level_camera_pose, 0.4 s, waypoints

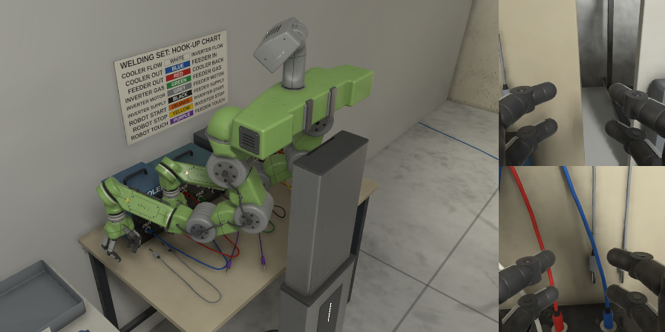R -271 1085 1297, 1 100 1, -71 2 -70, 43, tips 19 -30 146, 18 30 146, -18 30 146, -18 -30 146. L -423 1058 1128, 0 100 1, -72 1 -69, 44, tips 19 30 147, 18 -30 146, -18 -30 147, -18 30 147. Base. Camera 1227, 0 53 85, 100 -1 0
R432771574501600501429502430043t500500500i500500500m500500500r500500500 L394765532500600501428501431044t500500500i500500500m500500500r500500500 B500500500

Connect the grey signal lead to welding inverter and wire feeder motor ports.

R429788570500600500428500431044 L394765532501600500428500431044i500499500m500499500
